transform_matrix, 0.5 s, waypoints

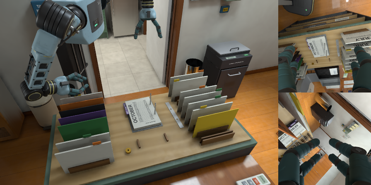R 147 -368 245, 56 75 -35, -38 61 70, 17, tips 19 -17 131, 19 16 131, -19 16 131, -19 -17 131. L 418 -71 372, 5 -23 -97, 97 23 0, 112, tips 19 66 131, 19 -66 131, -19 -66 131, -19 66 131. Base. Camera 534 -999 768, -14 75 -65, 99 17 -2
right matrix: -0.735 -0.376 0.564 0.147 0.260 0.612 0.747 -0.368 -0.626 0.696 -0.353 0.245; gripper: 0.017; thumb: 0.019 -0.017 0.131; index: 0.019 0.016 0.131; middle: -0.019 0.016 0.131; ring: -0.019 -0.017 0.131
left matrix: -0.223 0.974 0.051 0.418 0.947 0.228 -0.225 -0.071 -0.231 -0.002 -0.973 0.372; gripper: 0.112; thumb: 0.019 0.066 0.131; index: 0.019 -0.066 0.131; middle: -0.019 -0.066 0.131; ring: -0.019 0.066 0.131
base: 0.000 0.000 0.000

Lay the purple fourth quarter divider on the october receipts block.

right matrix: -0.721 -0.421 0.551 0.063 -0.193 0.885 0.423 -0.511 -0.665 0.198 -0.720 0.217; index: 0.019 0.017 0.131
left matrix: -0.223 0.974 0.051 0.418 0.947 0.229 -0.226 -0.071 -0.231 -0.002 -0.973 0.372
